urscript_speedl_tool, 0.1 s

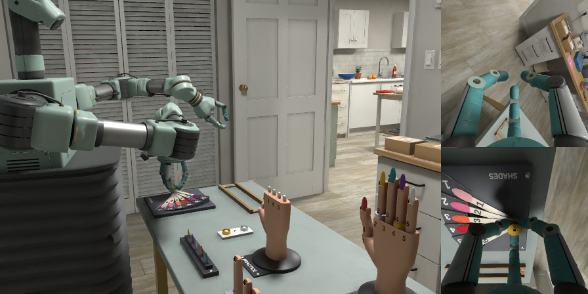R -172 397 1212, -1 100 0, 16 0 99, 20, tips 0 -17 146, 16 9 147, -16 9 147. L 2 230 1520, 64 64 42, 63 -75 20, 26, tips 0 21 146, 18 -11 147, -18 -11 147. Base. Camera 1201, -1 21 98, 100 3 0

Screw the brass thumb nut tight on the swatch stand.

speedl(in_tool([0.000, 0.000, 0.000, 0.00, 0.00, 0.00]), a=5) # right
rq_move(214) # right
set_thumb([0.000, -0.024, 0.001]) # right
set_index([0.019, 0.006, 0.003]) # right
set_middle([-0.014, 0.006, -0.003]) # right
speedl(in_tool([0.000, 0.000, 0.000, 0.00, 0.00, 0.00]), a=5) # left
rq_move(209) # left
set_thumb([0.000, 0.000, 0.000]) # left
set_index([0.000, 0.000, 0.000]) # left
set_middle([0.000, 0.000, 0.000]) # left
set_base([0.000, 0.000, 0.00])
